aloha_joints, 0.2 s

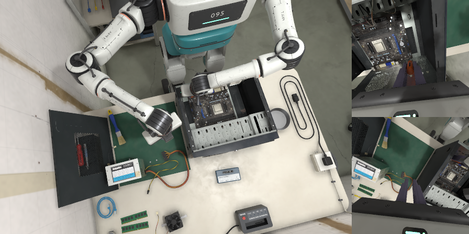R joints 103 52 -95 95 98 -94 24, 485 -281 983, 0 0 -100, -34 94 0, 16. L joints 94 -8 -107 88 -73 72 84, 304 -107 847, -19 0 -98, -11 -99 2, 20. Torso joints 347. Base. Camera 609 -260 1802, -22 5 -97, 25 97 -1
[1.648, -0.137, -1.867, 1.529, -1.273, 1.264, 1.466, 0.16, 1.789, 0.903, -1.650, 1.657, 1.714, -1.649, 0.411, 0.12, 0.347, 0.000, 0.000, 0.000]

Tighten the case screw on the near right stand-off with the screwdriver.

[1.647, -0.139, -1.867, 1.524, -1.272, 1.265, 1.463, 0.00, 1.789, 0.903, -1.650, 1.657, 1.714, -1.649, 0.411, 0.12, 0.347, 0.000, 0.000, 0.000]
